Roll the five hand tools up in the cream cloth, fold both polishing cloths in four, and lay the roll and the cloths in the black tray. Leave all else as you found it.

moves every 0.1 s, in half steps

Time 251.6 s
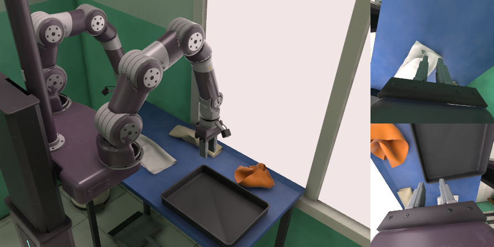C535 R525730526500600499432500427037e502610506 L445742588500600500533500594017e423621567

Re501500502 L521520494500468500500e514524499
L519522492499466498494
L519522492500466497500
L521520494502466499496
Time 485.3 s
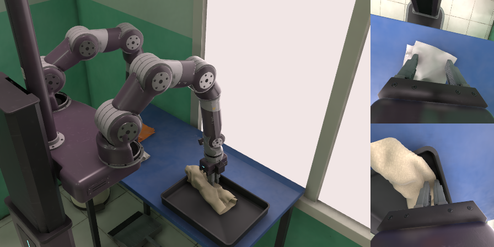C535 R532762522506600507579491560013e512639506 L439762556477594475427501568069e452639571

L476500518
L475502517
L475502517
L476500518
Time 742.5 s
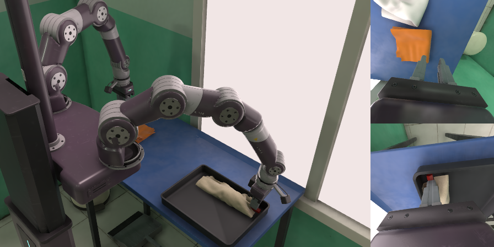C535 R565759489487598513438502422000e531648476 L437741613500600500427500568031e420621586

R489498506
R489498506
hold
hold
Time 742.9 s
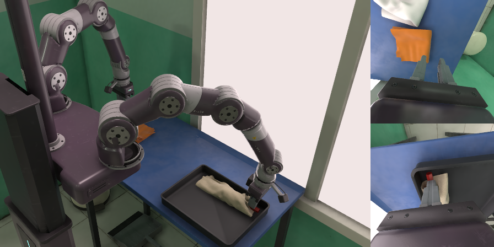C535 R564759490486598513438502422000e531647477 L437741613500600500427500568031e420621586

hold
R497498500
R497496500
R502494499
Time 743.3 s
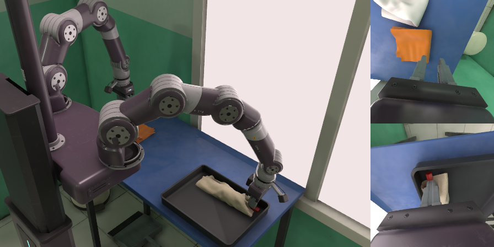C535 R564759490486598514438502422000e530647477 L437741613500600500427500568031e420621586

R505492496
R508494494
R509498493
R508502494
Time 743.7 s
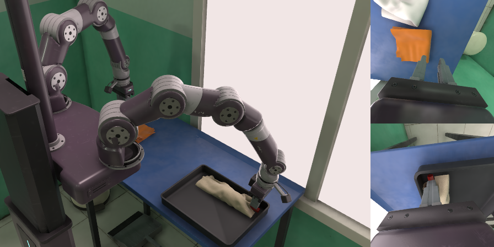C535 R566758489486598514438502422000e531647476 L437741613500600500427500568031e420621586

R503504498
R502504499
R499502498
hold
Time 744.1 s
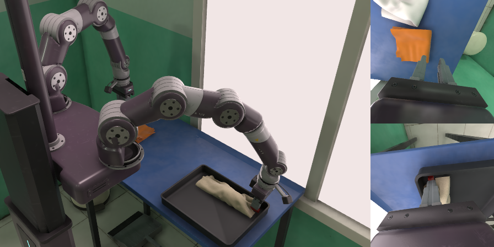C535 R567759489486598514438502422000e531649476 L437741613500600500427500568031e420621586

R497502500
hold
hold
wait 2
R496502501
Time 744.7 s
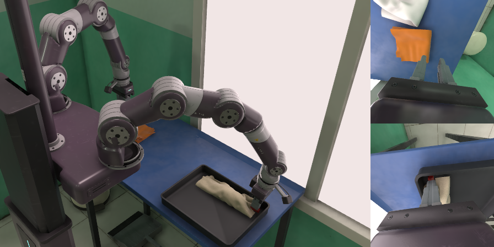C535 R567759489487598513438502422000e531649476 L437741613500600500427500568031e420621586

R494500502
R492500503
R491500505
R488500504
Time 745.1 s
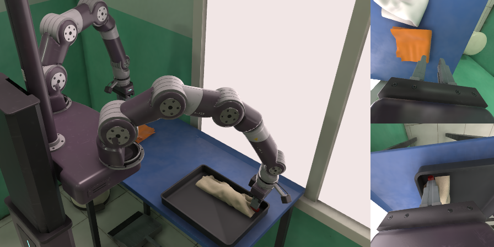C535 R566759490487598513438502422000e531648476 L437741613500600500427500568031e420621586

R490500503
R491500505
R491500505
hold
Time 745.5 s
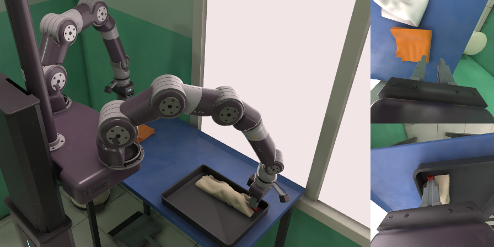C535 R565759490487598513438502422000e531647477 L437741613500600500427500568031e420621586

hold
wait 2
R494500502
hold
R492498503
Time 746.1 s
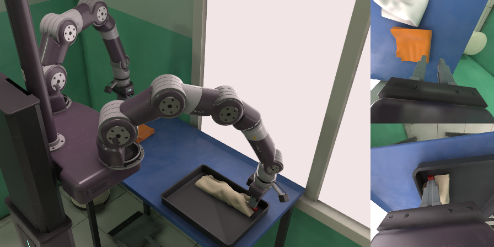C535 R564759491487598513438502422000e531647477 L437741613500600500427500568031e420621586

R492494503
R497492500499500498500
R505492493495500497500
R508494491493500495500
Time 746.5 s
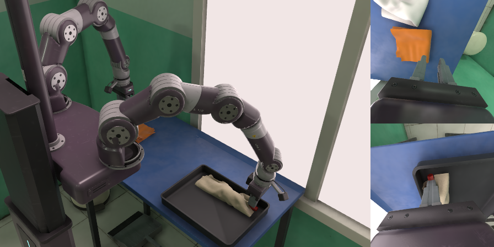C535 R564758491488599512438501422000e530646478 L437741613500600500427500568031e420621586

R511496491494500492500
R513498490494500492500
R511498489492500493500
R511498489492500493500
